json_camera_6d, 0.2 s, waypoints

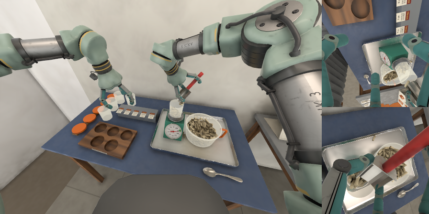R 126 -100 569, 51 37 77, 55 56 -63, 88, tips 0 -11 147, 67 41 145, -54 42 145. L -184 -33 500, 15 68 72, -13 -71 70, 96, tips 0 56 147, 48 -28 147, -49 -28 147. Base. Head 0 40. Camera 1368, 0 -76 -65
{"right": {"position": [0.126, -0.100, 0.569], "rotation": [0.662, -0.744, -0.084, 0.545, 0.556, -0.627], "gripper": 0.088, "thumb": [0.000, -0.011, 0.147], "index": [0.067, 0.041, 0.145], "middle": [-0.054, 0.042, 0.145]}, "left": {"position": [-0.184, -0.033, 0.500], "rotation": [-0.981, 0.194, 0.018, -0.126, -0.706, 0.697], "gripper": 0.096, "thumb": [0.000, 0.056, 0.147], "index": [0.048, -0.028, 0.147], "middle": [-0.049, -0.028, 0.147]}, "base": [0.000, 0.000, 0.000], "head": [0.000, 0.699]}

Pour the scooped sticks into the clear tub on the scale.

{"right": {"position": [0.126, -0.100, 0.569], "rotation": [0.662, -0.745, -0.084, 0.545, 0.556, -0.628], "gripper": 0.074, "thumb": [0.000, 0.012, 0.133], "index": [0.066, 0.031, 0.146], "middle": [-0.048, 0.021, 0.147]}, "left": {"position": [-0.184, -0.033, 0.500], "rotation": [-0.981, 0.192, 0.017, -0.126, -0.706, 0.697], "gripper": 0.096, "thumb": [0.000, 0.056, 0.146], "index": [0.049, -0.028, 0.147], "middle": [-0.049, -0.028, 0.147]}, "base": [0.000, 0.000, 0.000], "head": [0.001, 0.699]}
